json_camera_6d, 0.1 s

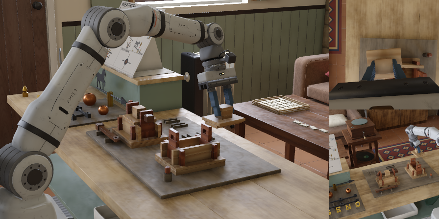R 174 4 1613, 20 98 0, -83 17 -54, 40. Camera 646, 0 -96 -29
{"arm": {"position": [0.174, 0.004, 1.613], "rotation": [0.525, -0.106, -0.844, -0.828, 0.166, -0.536], "gripper": 0.040}}

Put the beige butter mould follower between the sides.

{"arm": {"position": [0.122, -0.002, 1.617], "rotation": [0.479, -0.099, -0.872, -0.861, 0.142, -0.489], "gripper": 0.030}}
